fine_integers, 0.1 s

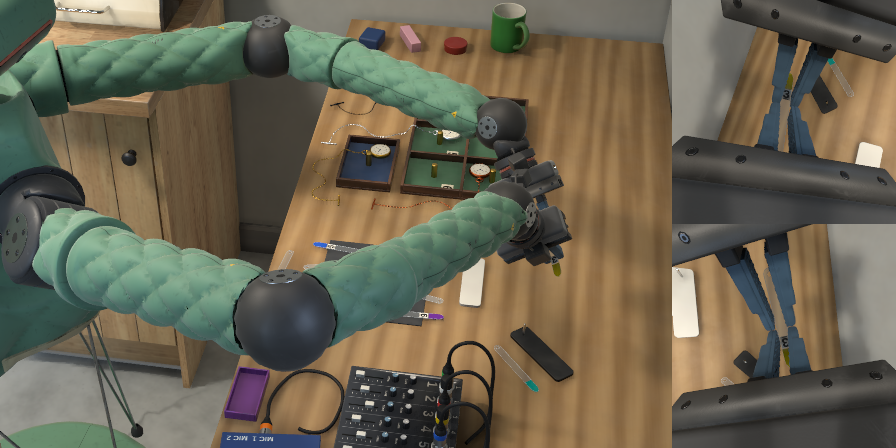R 820 -518 161, 62 16 -77, 74 -44 51, 12. L 832 -492 167, 3 -73 -68, -74 44 -51, 12. Camera -141 -1602 1353, 36 69 -63, 89 -46 0
81975,-51834,16128,23035,15152,9490,1185,83179,-49170,16676,10886,-23981,10686,1183

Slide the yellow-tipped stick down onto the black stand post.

81954,-51863,16107,23030,15163,9498,0,83203,-49141,16664,10886,-23981,10673,3983
